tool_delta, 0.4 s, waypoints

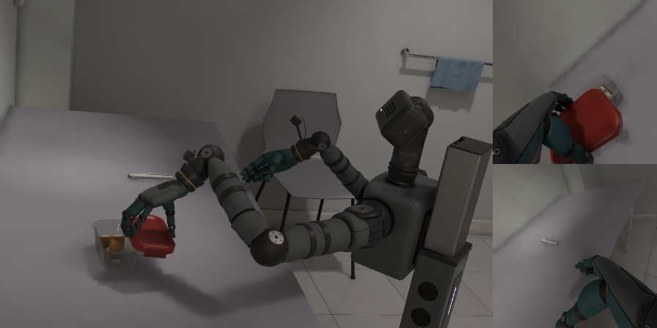R 133 712 1866, -57 57 -59, -55 26 79, 96, tips 15 -12 123, 21 106 124, 4 106 125, -13 107 122, -28 104 102. L -125 694 1376, -8 99 -14, 94 12 32, 93, tips 15 9 124, 21 -99 125, 4 -99 125, -13 -99 122, -27 -91 108. Camera 1535, 5 34 94, 99 -15 0

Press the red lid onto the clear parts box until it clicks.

R500500500500500500500 L551449483508495494485t500457502i500524501m500514500r500505501l500500501
